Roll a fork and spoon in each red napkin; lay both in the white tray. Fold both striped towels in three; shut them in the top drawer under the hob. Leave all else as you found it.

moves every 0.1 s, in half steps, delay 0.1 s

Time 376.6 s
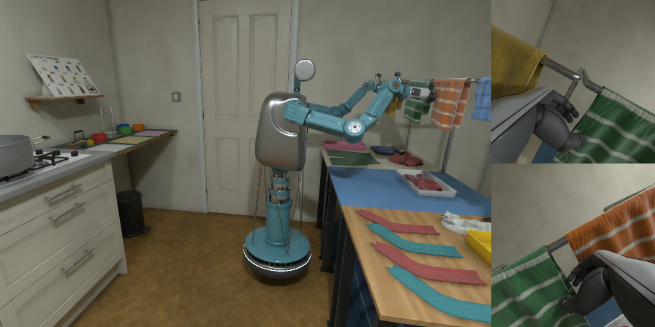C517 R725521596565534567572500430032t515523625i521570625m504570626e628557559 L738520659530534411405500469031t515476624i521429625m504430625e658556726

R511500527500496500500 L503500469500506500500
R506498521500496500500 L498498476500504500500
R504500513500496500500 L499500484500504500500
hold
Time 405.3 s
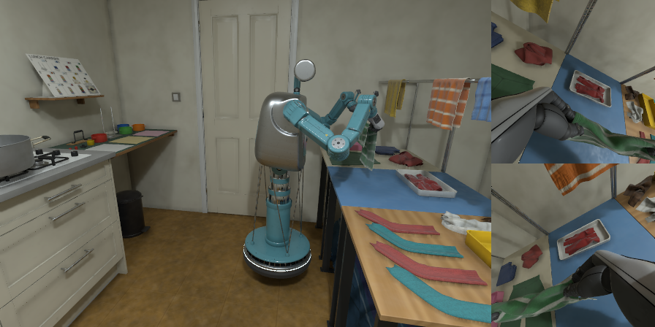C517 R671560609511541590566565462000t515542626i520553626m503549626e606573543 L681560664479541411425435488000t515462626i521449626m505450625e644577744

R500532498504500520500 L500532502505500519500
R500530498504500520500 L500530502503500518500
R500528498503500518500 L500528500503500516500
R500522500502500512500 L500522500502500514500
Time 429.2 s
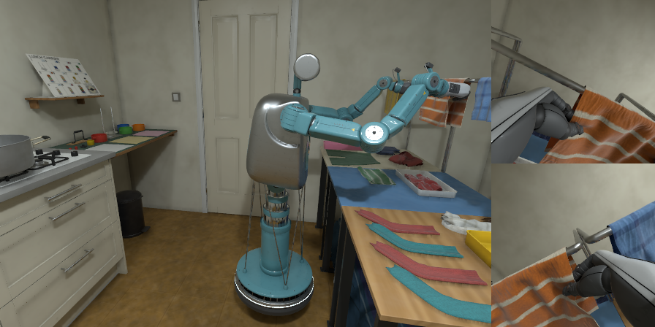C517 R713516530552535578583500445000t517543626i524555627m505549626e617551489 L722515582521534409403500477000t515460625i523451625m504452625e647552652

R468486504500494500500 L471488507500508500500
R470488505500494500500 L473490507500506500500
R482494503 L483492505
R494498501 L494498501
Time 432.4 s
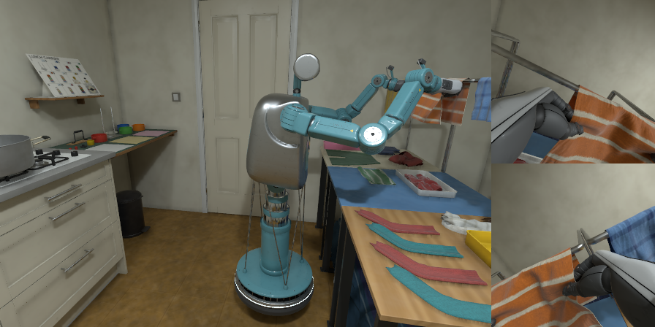C517 R705513532547535581586500449000t517543626i524555627m505549626e615551487 L714513583516534407402500483000t515460625i523451625m504452625e646553655

R482504501500498500500 L482504503
R470504503500496500500 L470506505500502500500
R460506505500496500500 L461506507500504500500
R450508505500496500500 L451508509500506500500e491516528
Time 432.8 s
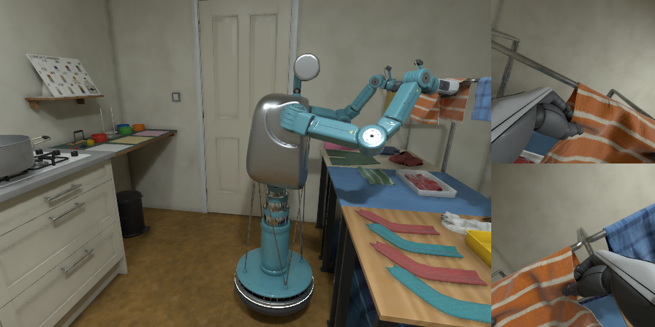C517 R701513532546535582587500450000t517543626i524555627m505549626e614553485 L711514584515534407401500484000t515460625i523451625m504452625e646555657

R446512505500494500500 L447512509500506502500
R446512505500494500500 L447514509500506502500
R446514505500494500500 L447514509500506500500
R446514505500494500500e473516474 L447514509
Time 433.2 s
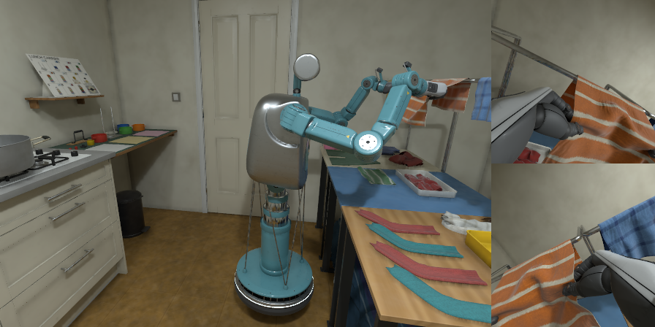C517 R690516533544534583588500453000t517543626i524555627m505549626e609558480 L700516586512534407401500487000t515460625i523451625m504452625e643559662

R446514507 L447514509500504500500
R446516505 L447516509
R446516505500498500500 L447516509
R446516505 L447516509
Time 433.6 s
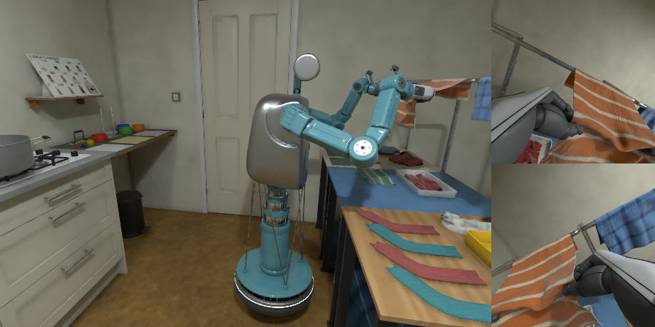C517 R679519535542534584589500455000t517543626i524555627m505549626e604562476 L688519588510534406401500490000t515460625i523451625m504452625e640564667

R446516505 L447516509500502500500
R448518507500498502500 L449520509
R450522507 L451522509
R458528503500498502500 L459526507501502504500
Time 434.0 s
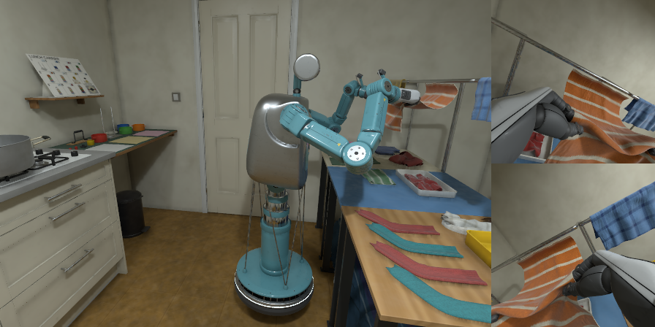C517 R667522536541534584590500456000t517543626i524555627m505549626e598565472 L677523590509534406400500490000t515460625i523451625m504452625e637569671

R466530502501498506500 L467530506503504508500
R480530500502498512500 L480530503504502511500
R490528500503498518500 L490528502503500518500
R494528501502498522500 L494528501504500522500
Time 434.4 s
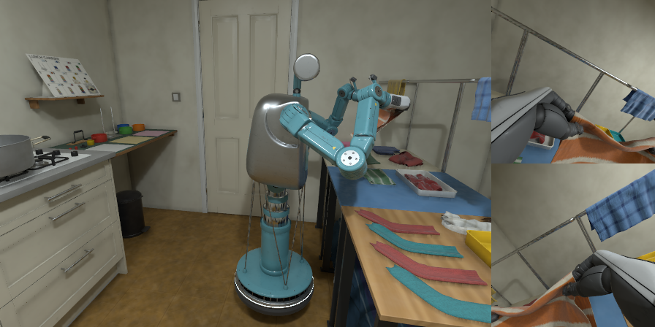C517 R660528536539535585590504457000t517543626i524555627m505549626e592569469 L670529591507535407400496491000t515460625i523451625m504452625e634572674

R496528499502500522500 L496528501504502522500
R498530498503500520500 L496530501503502520500
R498532498503500520500 L498532500503500520500
R498532498504500522500 L498532500504500522500
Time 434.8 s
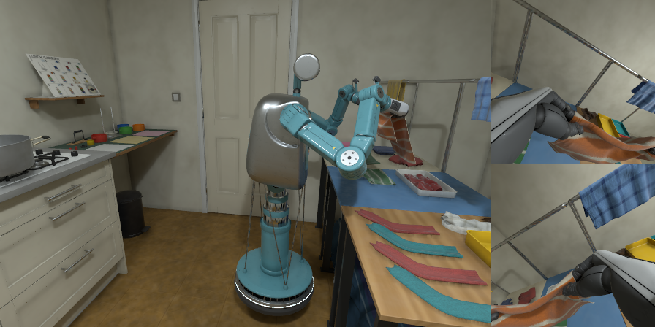C517 R659535536533538586589519458000t517543626i524555627m505549626e592569469 L668535591500538407402481492000t515460625i523451625m504452625e633573674

R498532498504500522500 L498532500504500522500
R498532500503500520500 L500532500503500520500
R500534500502500520500 L500534502505500519500
R502534500504500522500 L500534502506500521500
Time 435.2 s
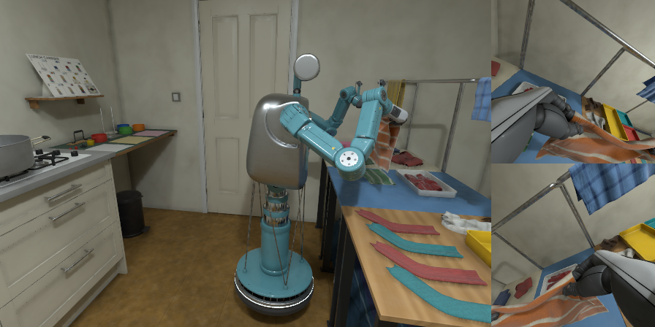C517 R658542536527540587585533458000t517543626i524555627m505549626e591570469 L668542592495540408406467491000t515460625i523451625m504452625e633574674

R502532500503500520500 L500532500504500522500
R502532498503500520500 L502532500503500520500
R502534498503500520500 L502534500503500520500
R500534500504500522500 L502534500503500520500
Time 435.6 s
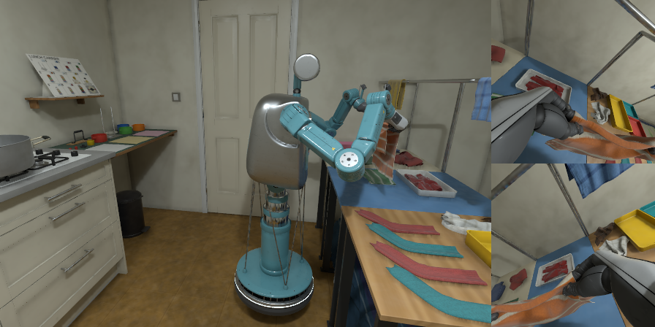C517 R658549536521542588579547459000t517543626i524555627m505548626e591571469 L668549592488541410412453490000t515460625i523451625m504452625e632575674

R500534500504500522500 L502534500504500522500
R502534500503500520500 L502534500506500521500
R502536500502500520500 L500536500505500519500
R502536500502500520500 L502536500503500520500
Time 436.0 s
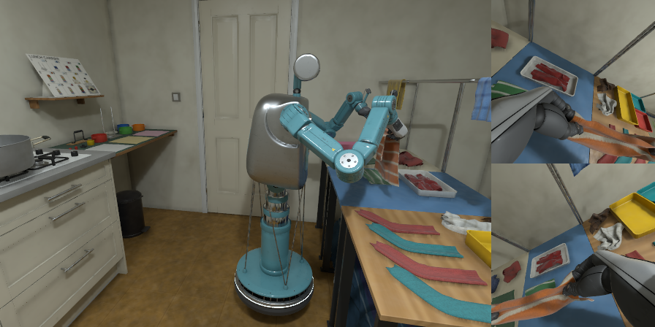C517 R658556536515542590570559461000t517543626i524555627m505548626e591572470 L668556592482542411421440488000t515460625i523451625m504452625e632576673

R502536500503500520500 L502536500503500520500
R502538498503500520500 L502536500503500520500
R500536498503500520500 L500538500503500520500
R500534500503500520500 L500534500503500520500
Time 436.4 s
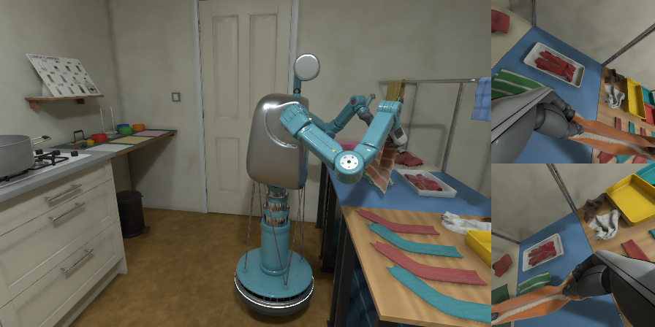C517 R658564536508541591561570462000t517543626i524555627m505548626e591574471 L668564592476541412430430486000t515460625i523451625m504452625e631578673

R502530500503500518500 L502530500503500518500
R502524500502500514500 L502524500502500514500
R500518500501500508500 L500518500502500510500
R500510500501500504500
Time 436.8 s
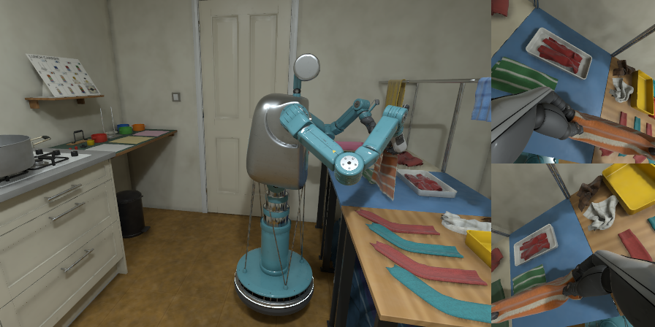C517 R658570536503540592552578464000t517543626i524555627m505548626e592575472 L668571592471539413439422485000t515460625i523451625m504452625e630580672

L500504500
hold
hold
hold
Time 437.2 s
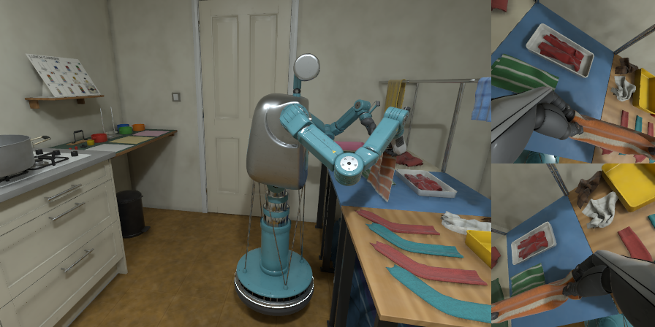C517 R658572536502540592550579465000t517543626i524555627m505548626e591575472 L668572592470539413441421485000t515460625i523451625m504452625e630580672

hold
hold
hold
hold
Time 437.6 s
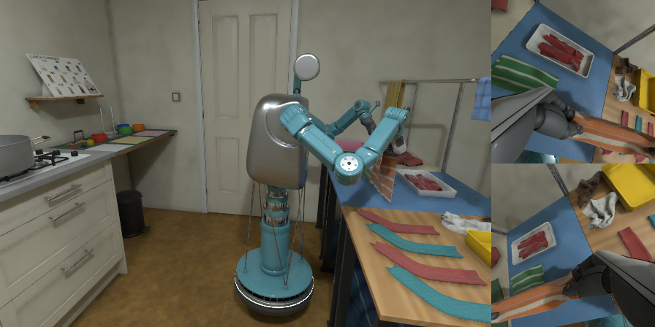C517 R658572536502540592550579465000t517543626i524555627m505548626e591575472 L668572592470539413441421485000t515460625i523451625m504452625e630580672

hold
hold
hold
hold
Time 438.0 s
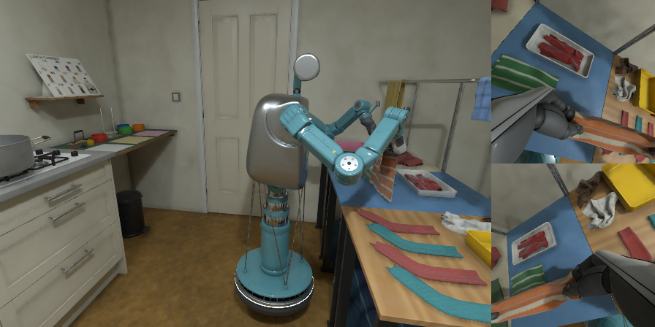C517 R658571536502540592550579465000t517543626i524555627m505548626e591575472 L668572592470539413441421485000t515460625i523451625m504452625e630580672

hold
hold
hold
hold
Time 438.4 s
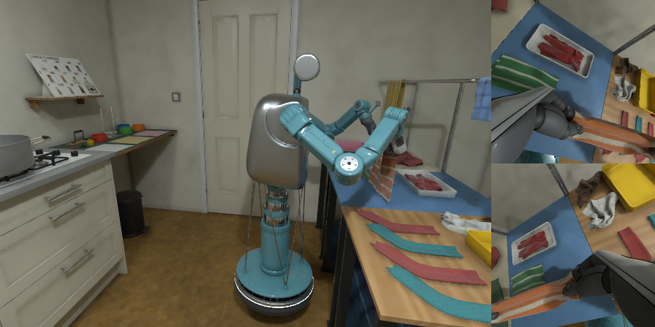C517 R658572536502540592550579465000t517543626i524555627m505548626e591575472 L668572592470539413441421485000t515460625i523451625m504452625e630580672

hold
hold
hold
hold
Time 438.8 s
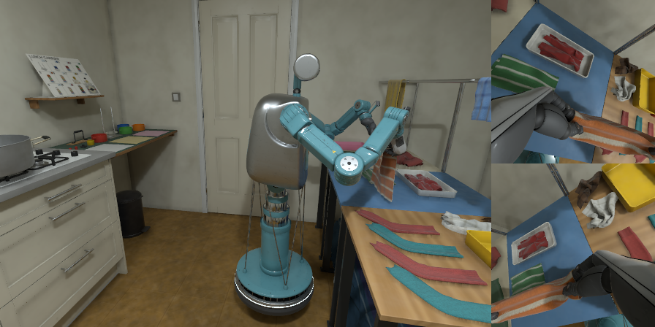C517 R658572536502540592550579465000t517543626i524555627m505548626e591575472 L668572592470539413441421485000t515460625i523451625m504452625e630580672

hold
hold
hold
hold
